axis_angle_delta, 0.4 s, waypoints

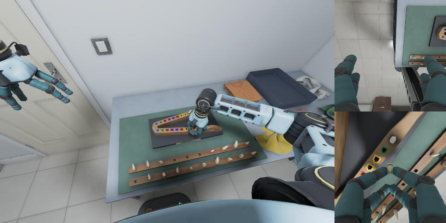R 416 -223 131, -5 6 -100, -84 -55 1, 5, tips 19 -11 130, 19 11 130, -19 5 131, -19 -6 131. L 469 301 430, 0 0 -100, 0 -100 0, 112, tips 19 66 131, 19 -66 131, -19 -66 131, -19 66 131. Base. Head -12 52. Camera 127 -15 710, 60 -13 -79, -21 -98 0

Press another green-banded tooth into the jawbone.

right position: 3.2 -1.2 -1.0; rotation: -0.01 -0.01 -1.00 31.9; gripper: 0.0; thumb: 0.0 0.9 -0.3; index: 0.0 -1.4 -0.6; middle: 0.0 -1.6 -0.8; ring: 0.0 1.6 -0.8
left position: 0.0 0.0 0.0
base: 0.0 0.0 0.0
